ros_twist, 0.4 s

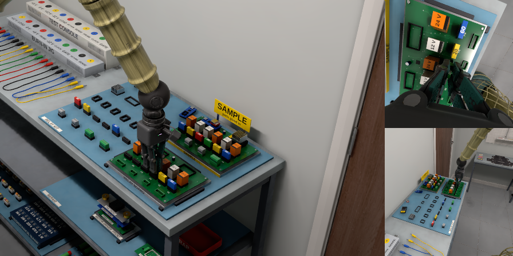R 619 -573 74, 0 -1 -100, -100 6 0, 8. Base. Camera -363 -1565 1147, 63 54 -56, 68 -73 6

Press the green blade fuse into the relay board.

twist: {linear: {x: 0.005, y: -0.012, z: -0.004}, angular: {x: 0.00, y: 0.00, z: 0.00}}
gripper: {position: 0.000}
cmd_vel: {linear: {x: 0.000, y: 0.000}, angular: {z: 0.000}}
